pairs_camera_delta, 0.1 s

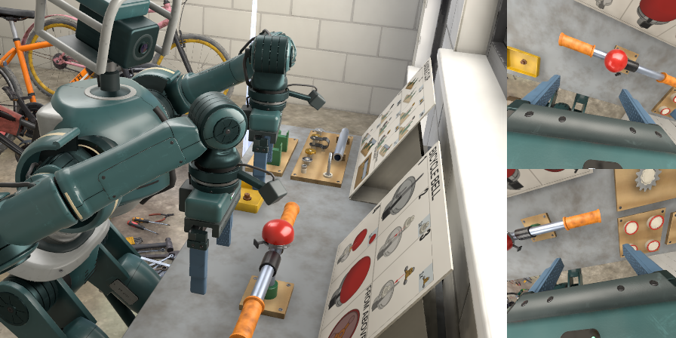R -58 127 822, -6 90 43, -23 41 -88, 110. L 17 -1 1056, -6 90 43, -13 42 -90, 110. Base. Camera 656, 6 -90 -43

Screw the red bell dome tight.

done
